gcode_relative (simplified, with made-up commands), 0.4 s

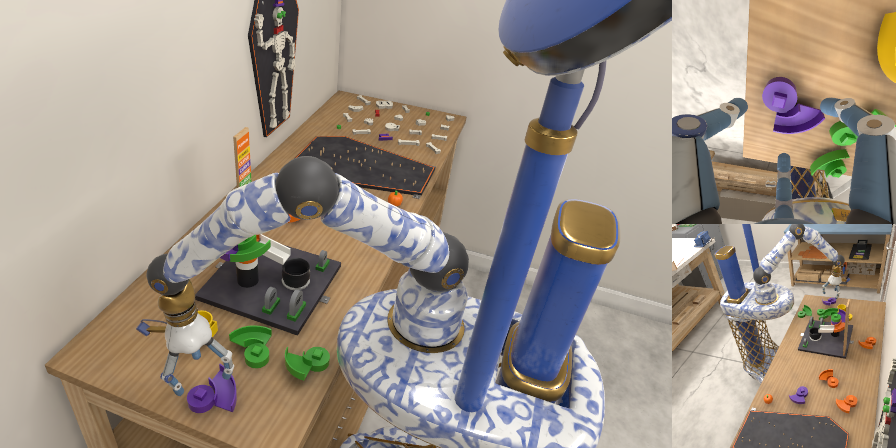R 456 247 87, -15 1 -99, -27 -96 3, 92, tips 0 -54 146, 47 27 146, -47 27 146. Base. Camera -30 819 999, 28 -75 -59, -93 -38 5

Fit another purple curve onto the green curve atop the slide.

G91 G1 X-1.8 Y5.8 Z-11.1 A0.1 B0.4 C-0.2 S92.0
